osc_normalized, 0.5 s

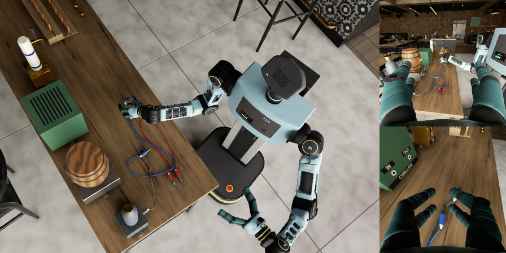R 364 -553 102, 5 -81 -59, -100 -6 0, 25, tips 19 -21 131, 19 21 131, -19 21 131, -19 -21 131. L 472 142 406, -15 -99 -7, -99 15 -2, 112, tips 19 66 131, 19 -66 131, -19 -66 131, -19 66 131. Base. Camera 869 61 1683, -37 -17 -91, -64 76 12

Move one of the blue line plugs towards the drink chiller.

[0.184, 0.356, 0.032, -0.012, -0.005, 0.569, 0.55, 0.000, 0.000, 0.000, 0.000, 0.000, 0.000, 0.000, 0.000, 0.000, 0.000, 0.000, 0.000, 0.000, 0.002, 0.000, 0.000, 0.000, 0.000, -1.00, 0.000, 0.000, 0.000, 0.000, 0.000, 0.000, 0.000, 0.000, 0.000, 0.000, 0.000, 0.000, 0.000, 0.000, 0.000]
